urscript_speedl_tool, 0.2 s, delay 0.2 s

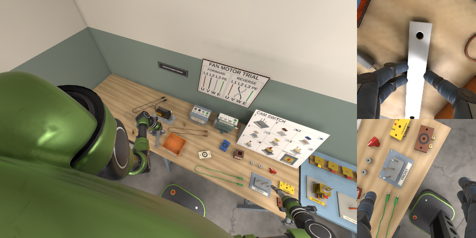R 501 786 -2, 23 97 12, 12 10 -99, 126, tips 0 -75 146, 12 74 147, -12 74 147. L -161 967 470, 0 100 0, 100 0 -7, 22, tips 0 19 144, 12 -20 146, -12 -20 146. Camera 983, 0 85 53, 100 0 0

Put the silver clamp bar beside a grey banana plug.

speedl(in_tool([0.000, 0.000, 0.000, 0.00, 0.00, 0.00]), a=5) # right
rq_move(0) # right
set_thumb([0.000, 0.000, 0.000]) # right
set_index([0.000, 0.000, 0.000]) # right
set_middle([0.000, 0.000, 0.000]) # right
speedl(in_tool([0.000, 0.000, 0.000, 0.00, 0.00, 0.00]), a=5) # left
rq_move(194) # left
set_thumb([0.000, 0.017, 0.001]) # left
set_index([0.000, -0.021, 0.000]) # left
set_middle([0.000, -0.020, 0.005]) # left
